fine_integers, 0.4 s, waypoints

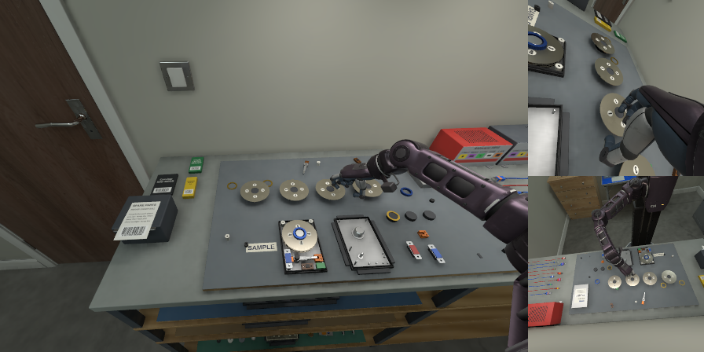R 557 -268 897, 0 0 -100, 64 77 0, 26, tips 13 12 91, 13 66 91, 5 37 62, -8 33 55, -18 33 50. Base. Camera 134 -7 1368, 73 -3 -68, -5 -100 0
55728,-26798,89663,-10606,-29530,-38,2619,1331,1240,9050,1318,6561,9143,533,3677,6234,-813,3341,5526,-1783,3273,4985,0,0,0

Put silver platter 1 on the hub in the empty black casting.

58261,-25939,88637,-11919,-29127,45,2644,1310,1296,9036,1369,6552,9109,531,3678,6245,-815,3342,5538,-1762,3275,5022,1,-2,0
